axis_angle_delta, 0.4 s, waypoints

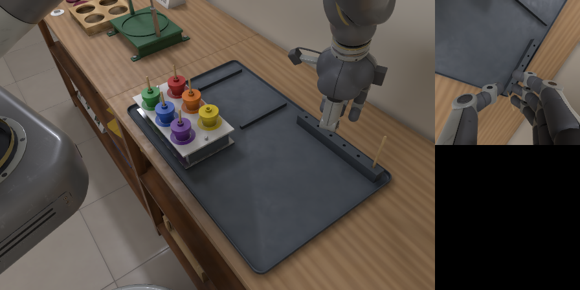R 609 -227 180, 19 3 -98, 97 16 19, 15, tips 0 -20 176, 30 18 178, 0 18 178, -30 18 178. Camera 50 -412 690, 50 47 -73, 63 -77 -6

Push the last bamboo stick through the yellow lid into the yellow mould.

position: 4.1 -8.2 -0.4; rotation: -0.16 -0.99 -0.02 0.5; gripper: 1.6; thumb: 0.0 0.0 0.0; index: 0.0 0.0 0.0; middle: 0.0 0.0 0.0; ring: 0.0 0.0 0.0
